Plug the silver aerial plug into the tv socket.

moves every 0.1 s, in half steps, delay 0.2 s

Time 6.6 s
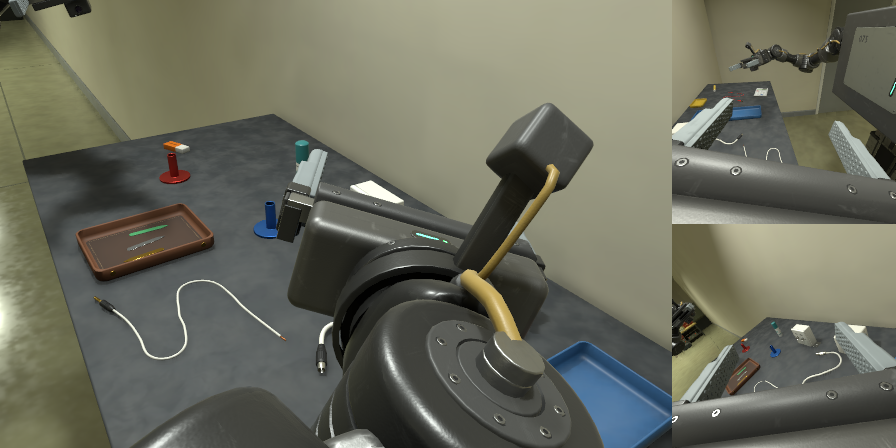C530 R508542330509507599596526490110e448553227 L410525436535507407408522467110e327551496

hold
B500500505
B500500519
R499500502 B500500538
L497500503 B500500554
R498498508 B500500564
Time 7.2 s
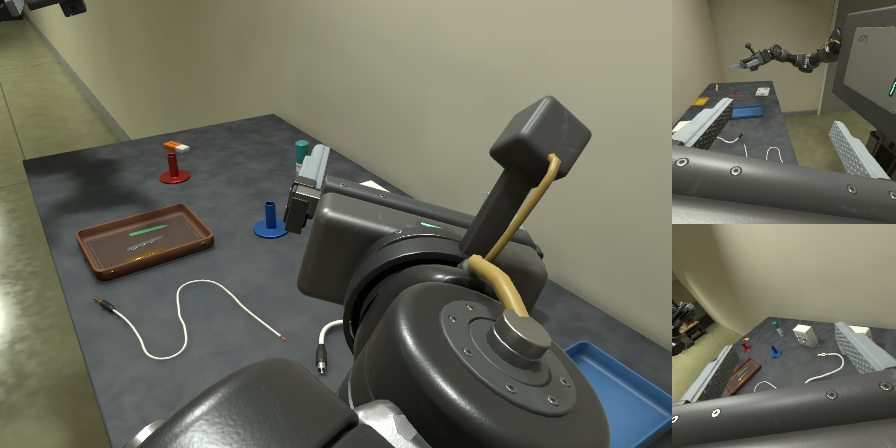C530 R509542334506507600596526493110e450553229 L408525438538507408409522464110e325551496

B500500567
L498500499 B500500564
B500500554
B500500539
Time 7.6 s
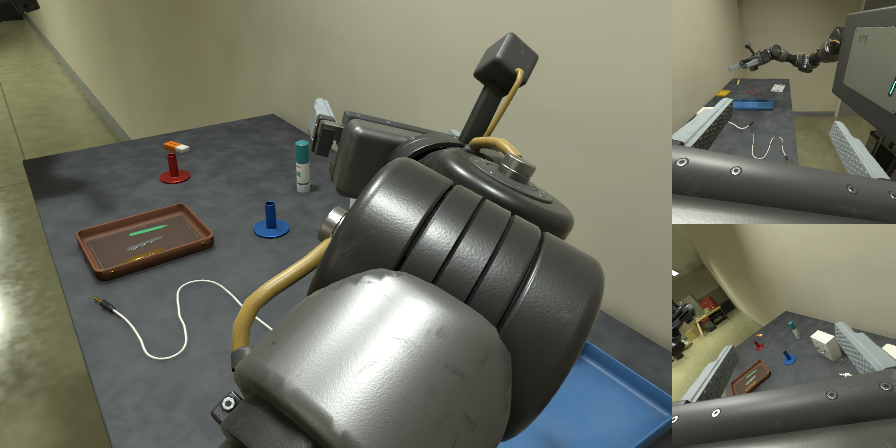C530 R507542368485507599596526512110e473553254 L387525448556507417418522446110e292551487

R501500496 B500500520
L502500499
R502500494 L505500497
hold
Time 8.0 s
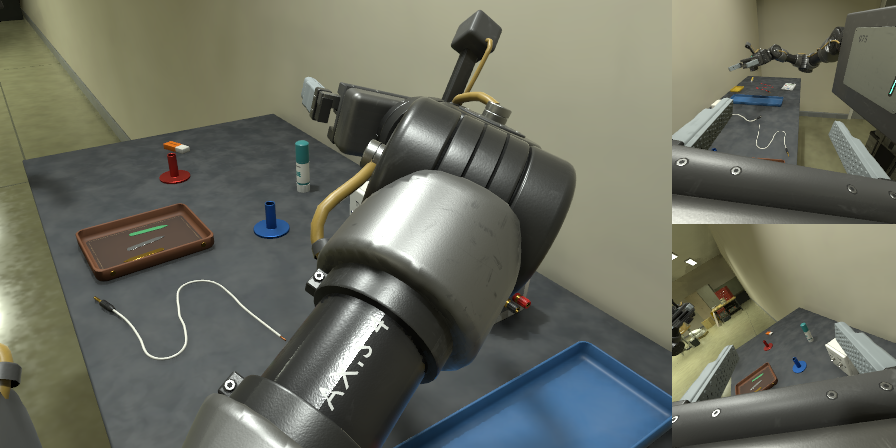C530 R505542379478507597595526519110e479553263 L379525451562507422423522441110e282551482

R501500498
hold
hold
hold
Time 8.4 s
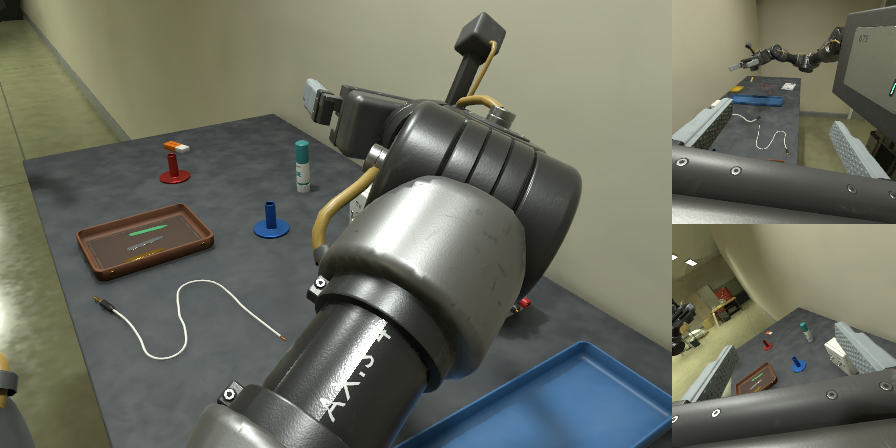C530 R505542378478507597595526519110e479553263 L380525450562507422422522441110e282552483

L500498500
hold
hold
R500510506495496495500
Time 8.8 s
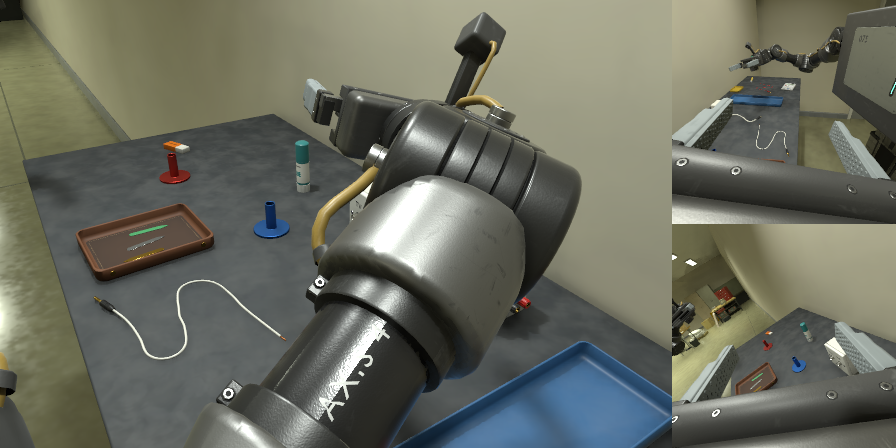C530 R505542378478507597595526519110e479553263 L380525450562507422422522441110e282551483

R503524511491490489500
R507538519484484483500
R510548524481482480500
R511550526477480477500
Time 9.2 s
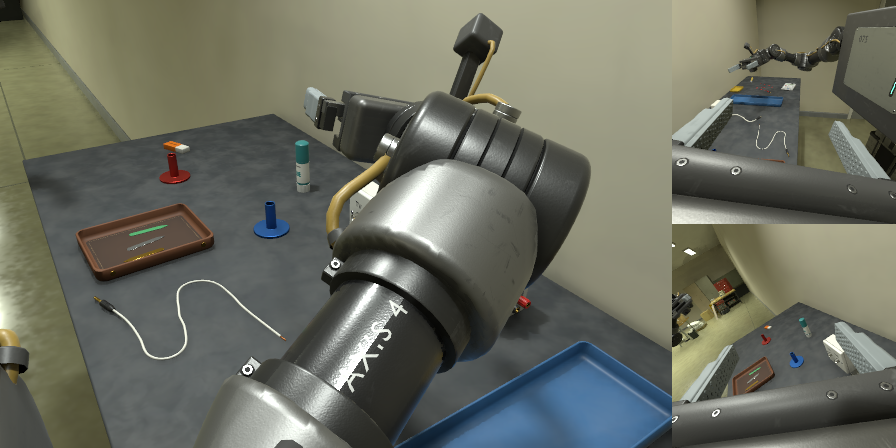C530 R505546380473514595595521523110e483548265 L380525450562507422422522441110e282551483

R512550524476478475496
R512544522476478475500
R512544522476478475488
R512544522475478476500
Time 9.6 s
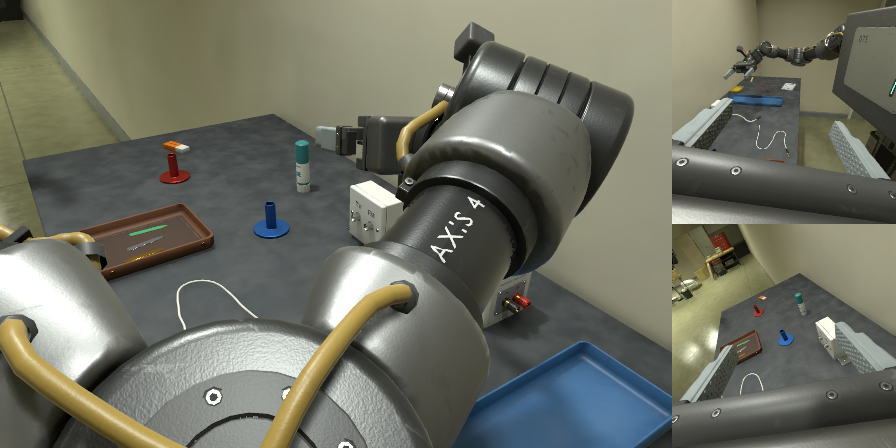C530 R507555385465530589594512533108e489543272 L380525450562507422422522441110e282551483

R512544522474478474489
R511542522474478474500
R511540522474476474488e530456579
R511540522476476475500e526452576
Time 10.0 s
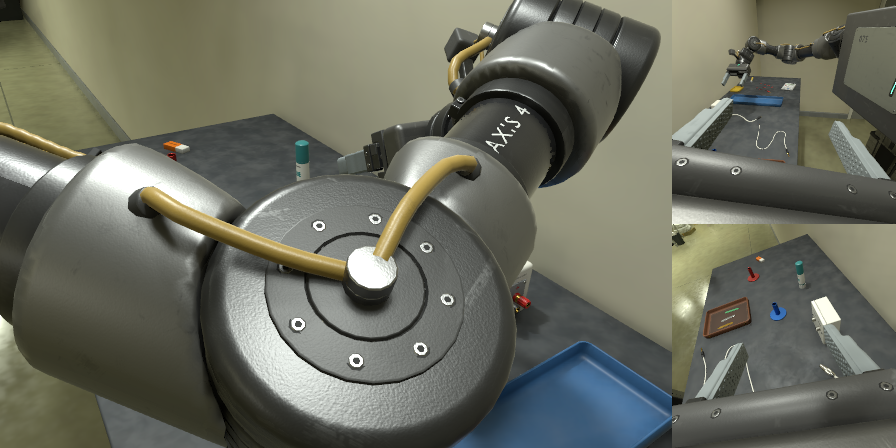C530 R510563389459549577589503546087e497538286 L380525450562507422422522441110e282551483

R513538520476478475488e524450575
R514540518476478475500e518456576
R515540519474478474489e511454578
R514542518474478474500e509456579
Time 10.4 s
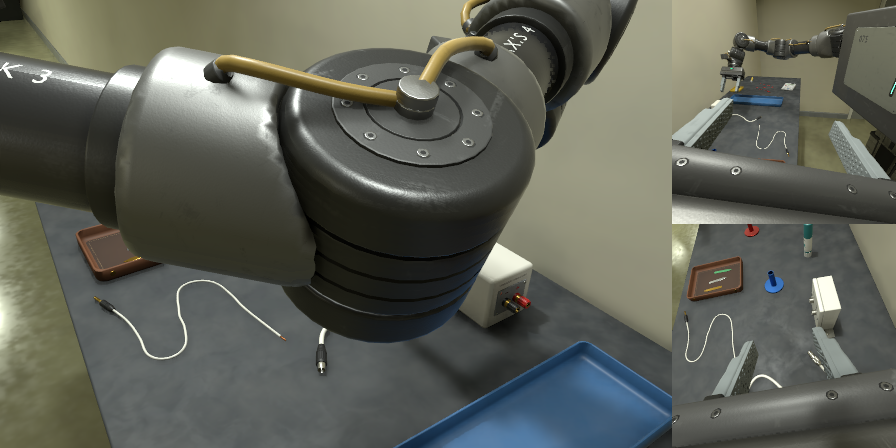C530 R512571393458567561581497559063e502530301 L380525450562507422422522441110e282551483

R514542518476478475492e505460578
R514544516476478475500e501460577
R515544515476478475496e495464576
R515544515476478475500e493466577
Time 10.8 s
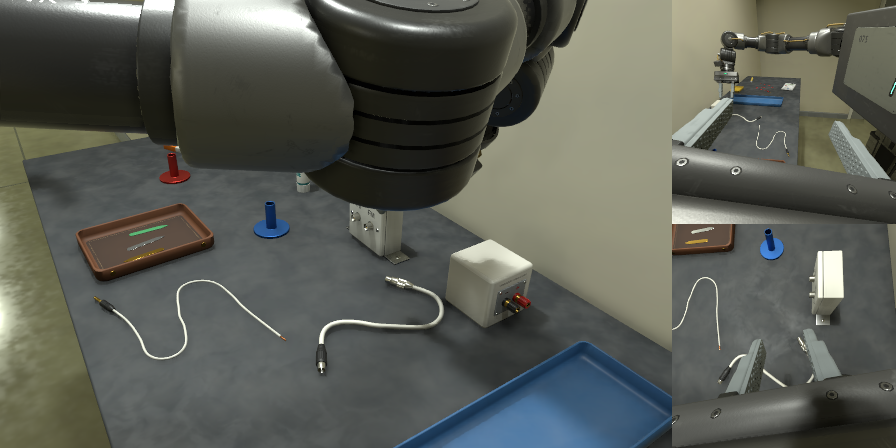C530 R515580397463584541568495573044e504520320 L380525450562507422422522441110e282551483

R515548515476478475500e488472578
R515550513477478473500e487478575
R514552510476478475500e484486572 Le500498500
R510554507479480478500e484490564
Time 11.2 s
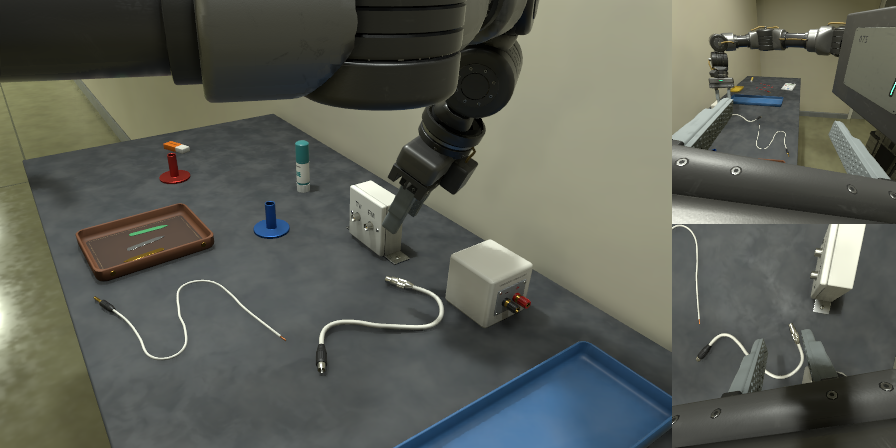C530 R518590400474594522556496583040e502514335 L380525450562507422422522441110e282551483

R509556505482484482500e483502551
R507546504491490489500e489502532 Le501500502
R504538501e497506520
R500520500
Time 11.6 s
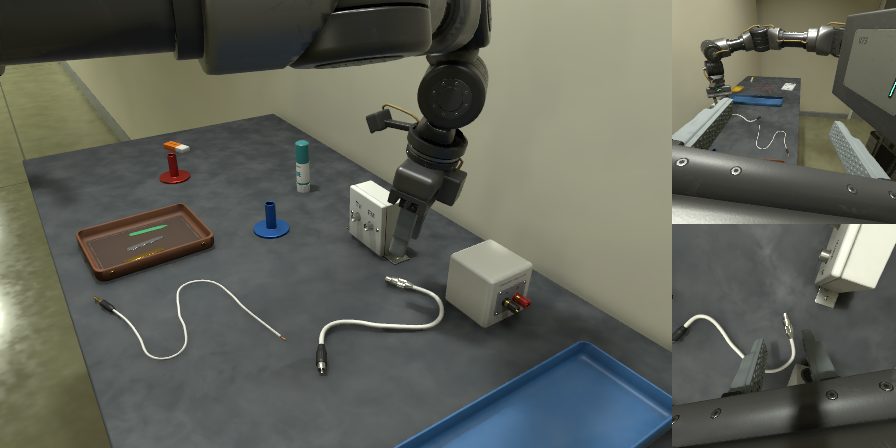C530 R520600401484598508546500589040e499514346 L380525451562507422422521441110e283553483

R499512498
hold
hold
hold
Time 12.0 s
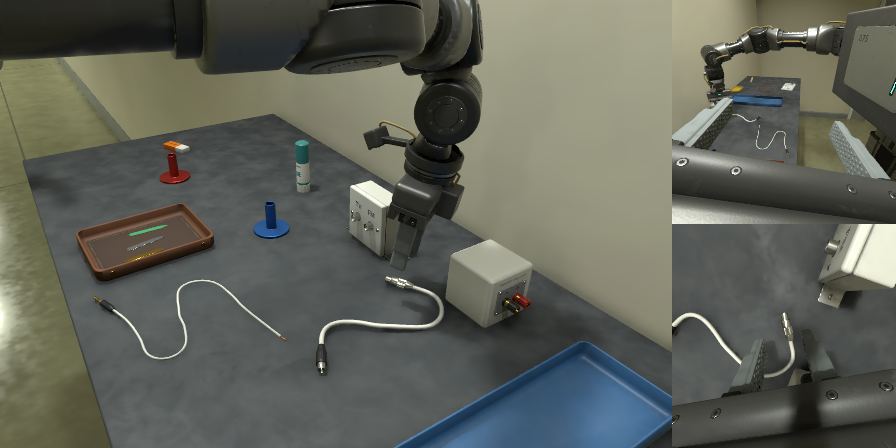C530 R520603401484598508546500589040e498514347 L380525450562507422422522441110e282551483

hold
R499512502501500498497
R499526504e500506508
R498542506e496514513
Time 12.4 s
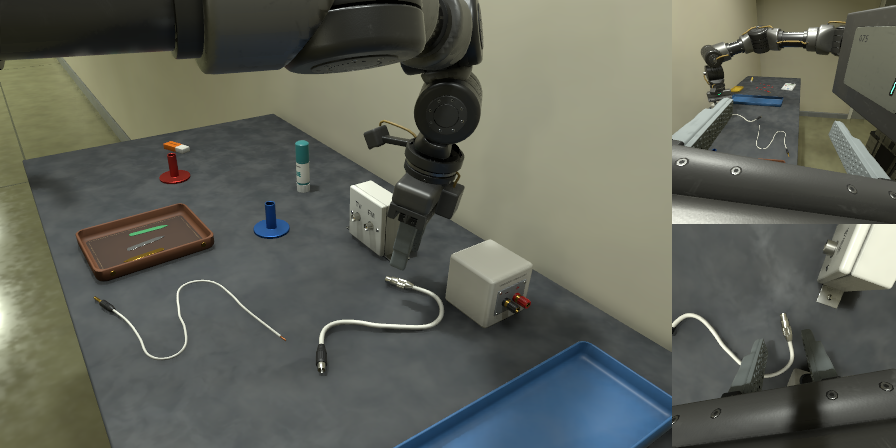C530 R520603401484598508546500589040e498514347 L380525450562507422422522441110e282551483

R499546504500498500493
R500544500
R500536500500500500497
R500524500
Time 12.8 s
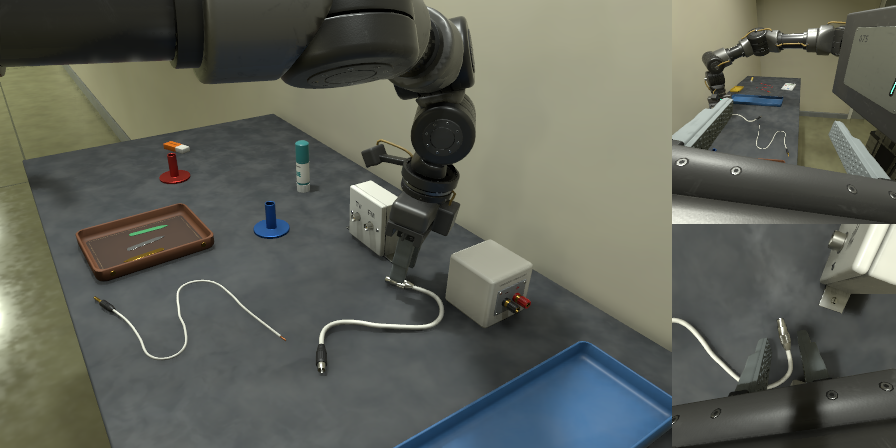C530 R520612402484598508545500589031e497518349 L380525451562507422422522441110e282551483

R500514500
R500506500
hold
hold
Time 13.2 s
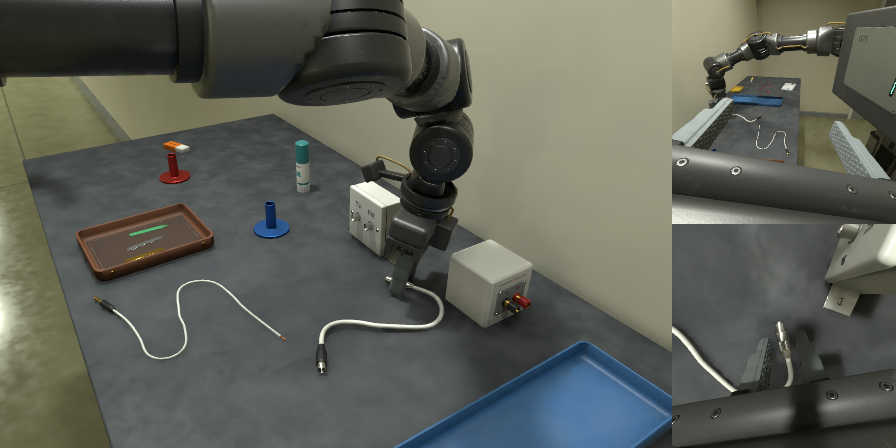C530 R520615402485598508545500589028e497520350 L380525450562507422422522441110e282551483

R501500498500500500472
hold
hold
hold
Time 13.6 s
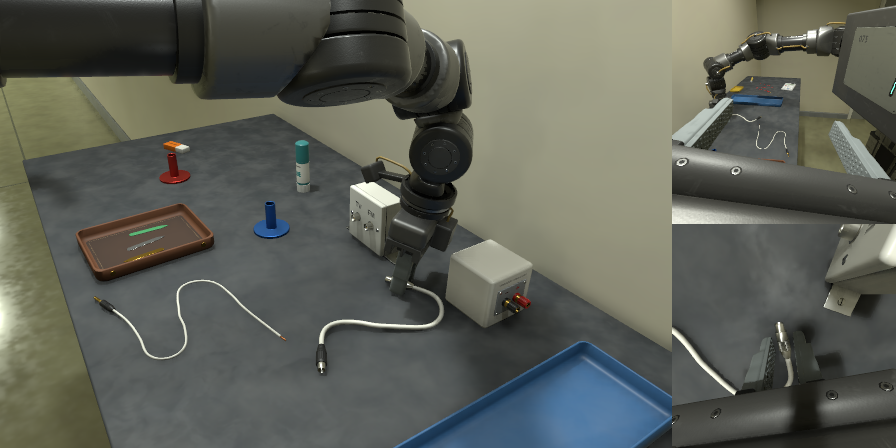C530 R520615402485598508545500589012e497520350 L380525450562507422422522441110e282551483

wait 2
R500476500
R500448500
R499414502500502500500
R498396501500504500500
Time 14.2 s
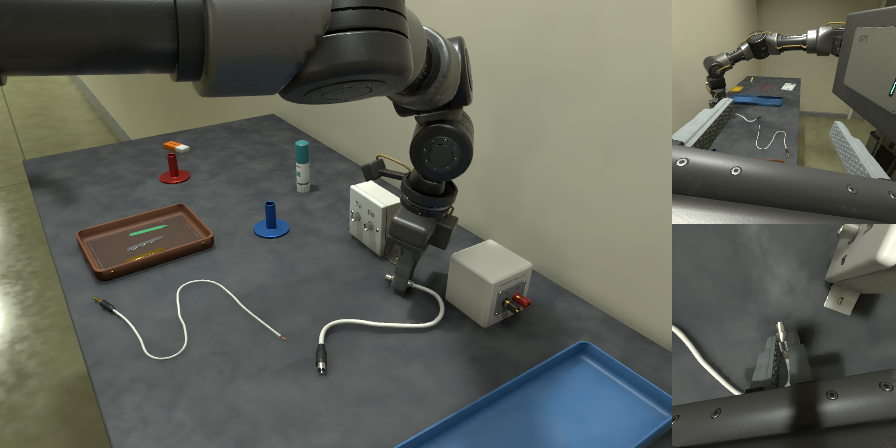C530 R520611402485599508545500589011e497517349 L380525451562507422422522441110e282551483

R496382501500506500500e503416480
R495376503500510500500e499412483
R493376504500516500500e493410488
R492380508499522502500e488418490
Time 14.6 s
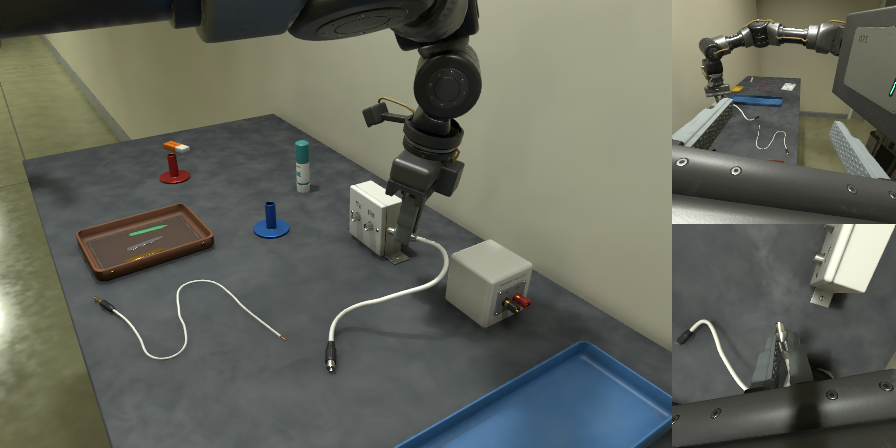C530 R520593402485599509548499588011e499507346 L380525450562507422422522441110e282551483

R491390510498530501500e484422489
R490406514498538499500e485438494
R489428516498542499500e489456495
R489446516500542500500e493472496
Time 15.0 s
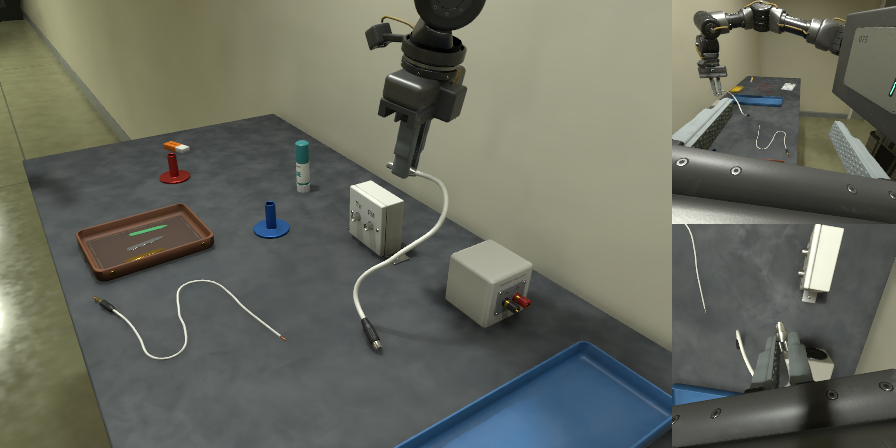C530 R518570404487599511562500578011e497491343 L380525450562507422422522441110e282551483

R491462516500542500500e492476498
R493470517500542500500e492478498
R493476517500542500500
R491478516500542500500
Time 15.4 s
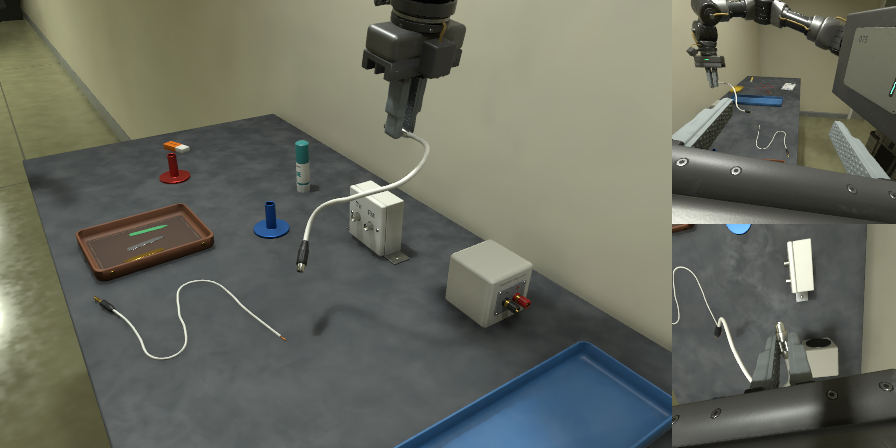C530 R516559407491599514584500555011e495483342 L380525450562507422422522441110e282551483

R492484514500542500500e495486503
R494486515500542500500e493484504
R494490515500542500500
R491492516500542500500
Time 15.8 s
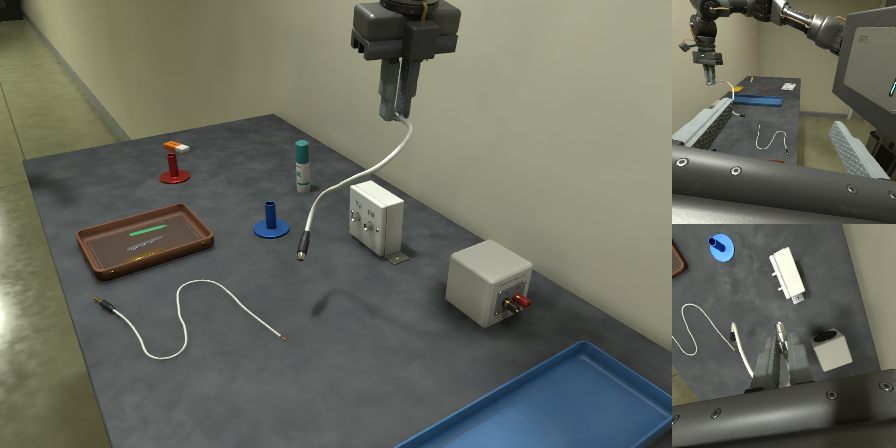C530 R515556410496599516596500529011e493480342 L380525450562507422422522441110e282551483

R493496517500542500500
R491500516500542500500e494496513
R491502516500542500500e492490514
R489502516500542500500
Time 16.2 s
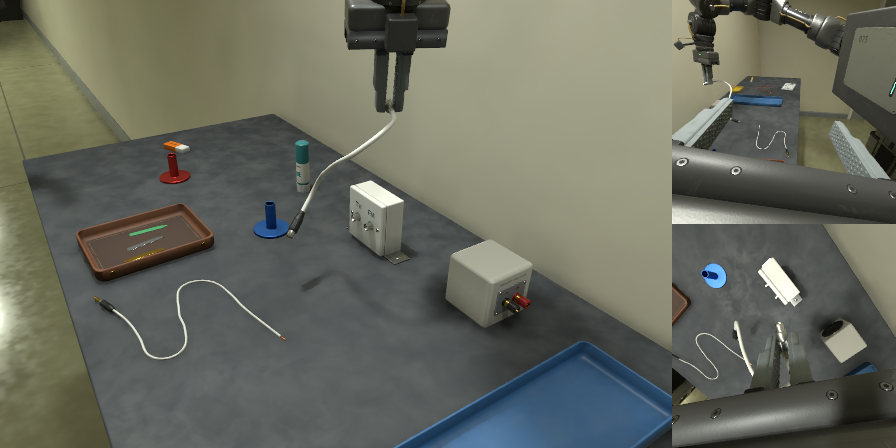C530 R513555414500599516600500501011e493480344 L380525450562507422422522441110e282551483

R491504516500544500500
R490508514500544500500
R489512516499542502500
R487516515499542502500e490498522
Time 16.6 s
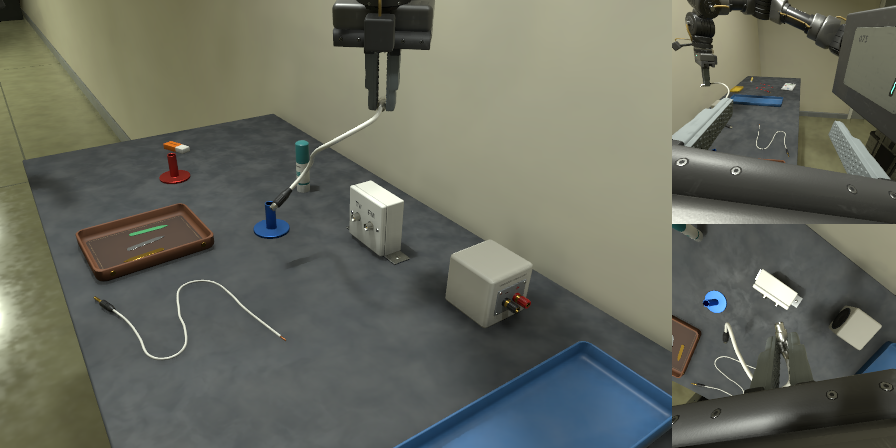C530 R511556417505599515596500472011e492480347 L380525450562507422422522441110e282551483

R487520515498542499500e489500526
R484522514498542499500e492504523
R480532513500542500500
R477542514500542500500
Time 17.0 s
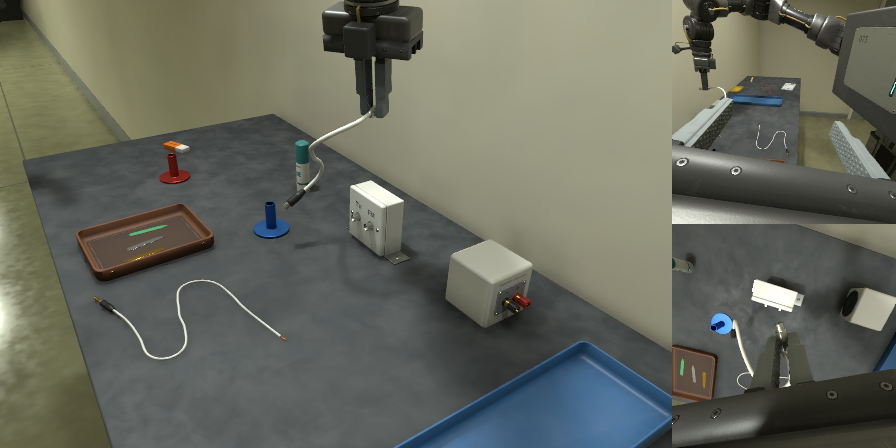C530 R509559419508599513586500449011e490480350 L380525450562507422422522441110e282551483

R473560513500542500500
R467576514500540500500
R462596510500534500500
R460608509500528500500
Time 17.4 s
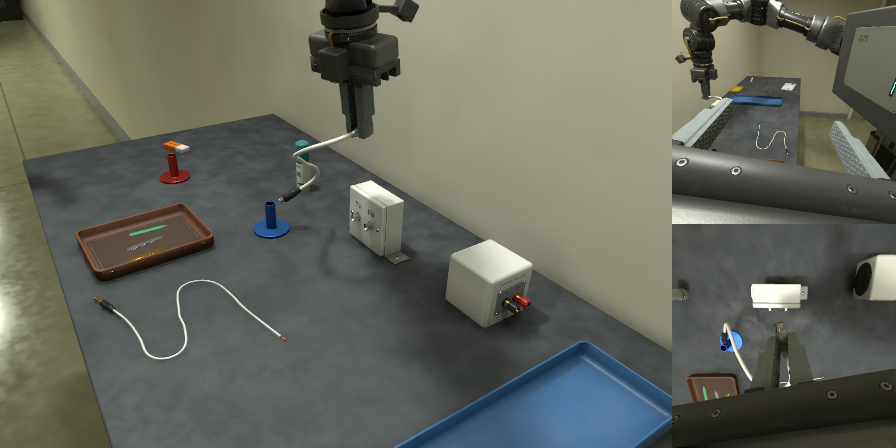C530 R504570422511599509566500425011e490488357 L380525450562507422422522441110e282551483

R463614506502518501500
R465616505502512501500
R474600503
R481582503
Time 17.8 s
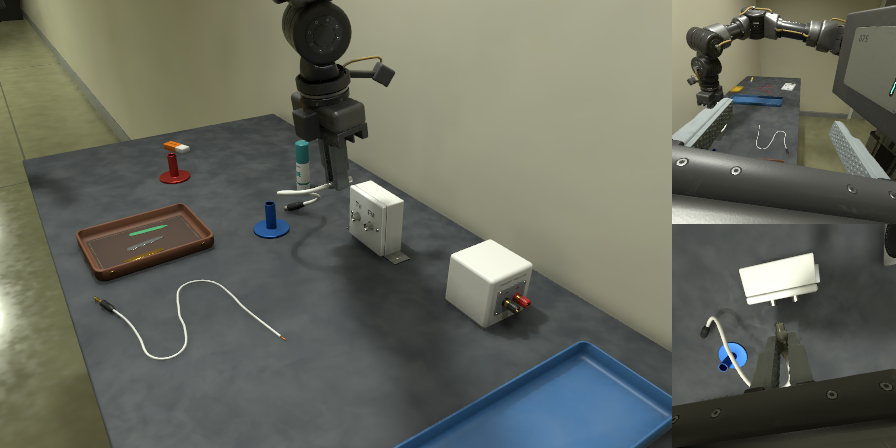C530 R497589424512599508555500417011e491498361 L380525450562507422422522441110e282551483

R489552503500500500500
R493530502
R498512499
hold
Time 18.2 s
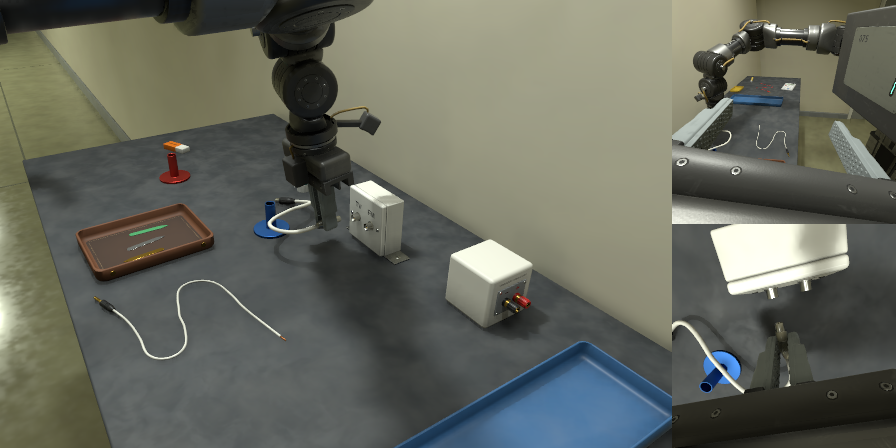C530 R494604424512599508554500416011e490509364 L380525450562507422422522441110e282551483

hold
hold
hold
hold
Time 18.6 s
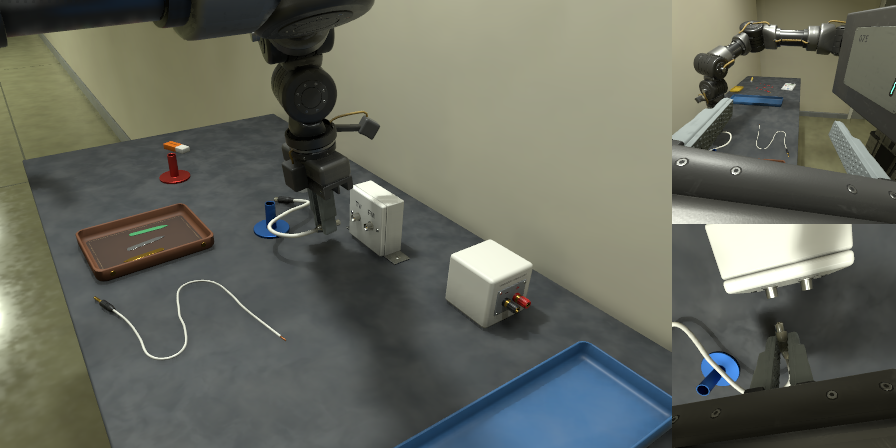C530 R494605424512599508554500416011e490510364 L380525450562507422422522441110e282551483

hold
hold
hold
hold
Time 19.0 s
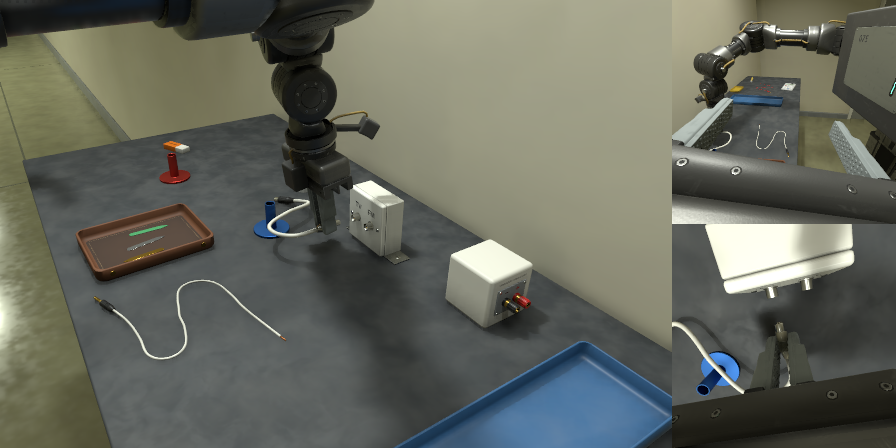C530 R494605424512599508554500416011e490510364 L380525450562507422422522441110e282551483

hold
hold
hold
hold
hold
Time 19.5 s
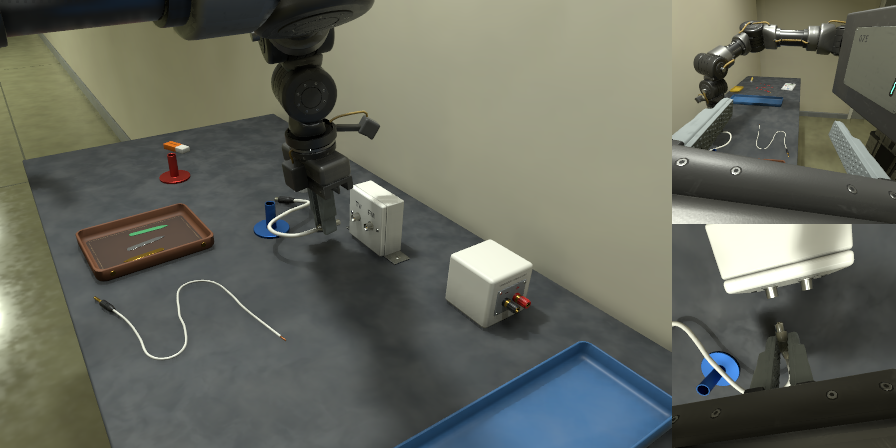C530 R494605424512599508554500416011e490510364 L380525450562507422422522441110e282551483

hold
hold
hold
hold
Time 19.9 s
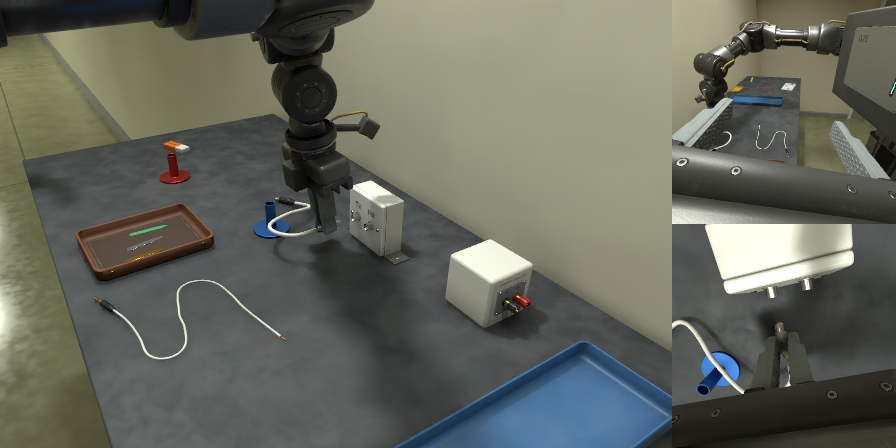C530 R494605424512599508554500416011e490510364 L380525450562507422422522441110e282551483

hold
R509500507500502500500
R518500511
R523500515500502500500
R521500512
R516500511
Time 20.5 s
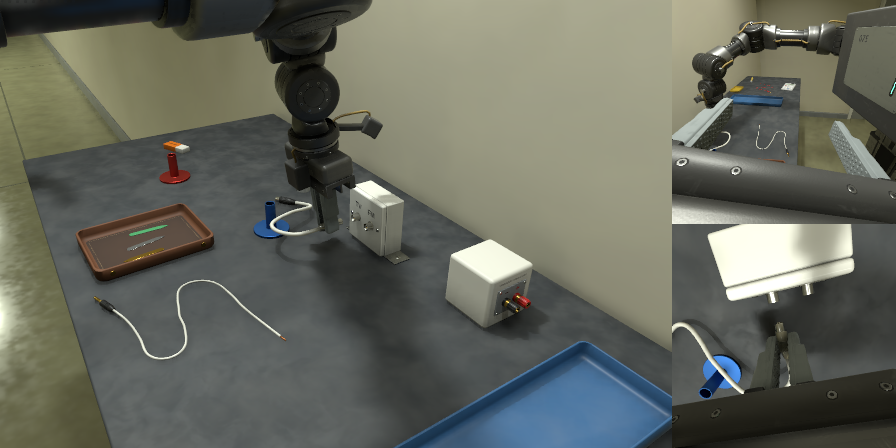C530 R495605425512599508553500415011e490510365 L380525450562507422422522441110e282551483

R512500508
R511498505
R509498505
R509500505
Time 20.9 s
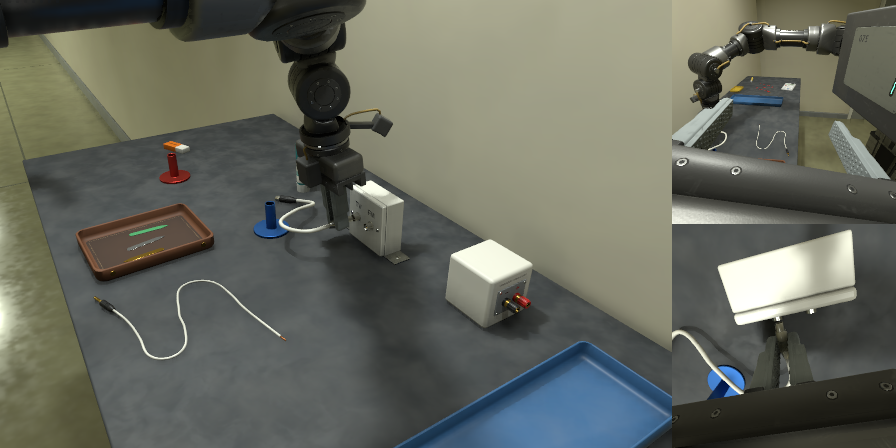C530 R498605427512599507553500415011e488511367 L380525450562507422422522441110e282551483

R510498507
hold
hold
R509500505502502499500
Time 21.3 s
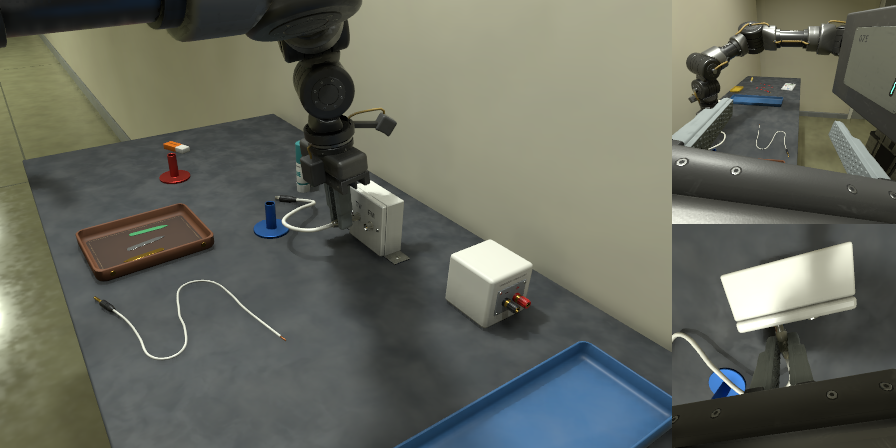C530 R500605428512599507553500415011e488511368 L379525450562507422422522441110e282551483

hold
hold
hold
hold
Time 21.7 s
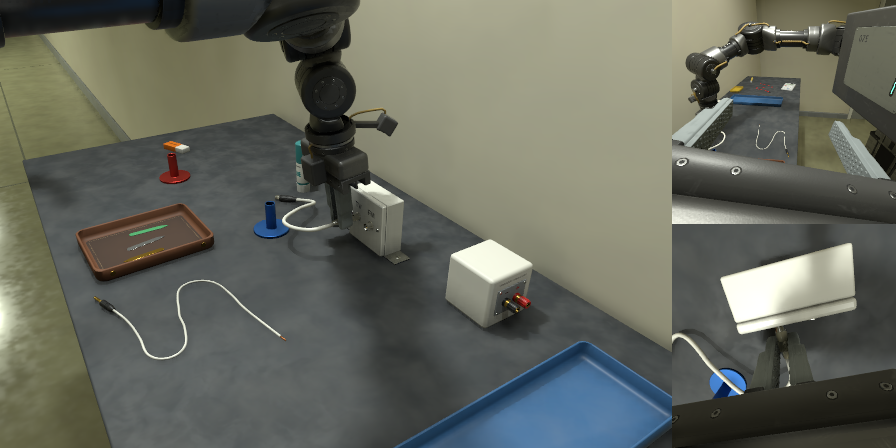C530 R500605428511599507552500415011e488511367 L379525450562507422422522441110e282551483

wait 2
R512500508
R516500511
R520500512
R521500512
R521500512
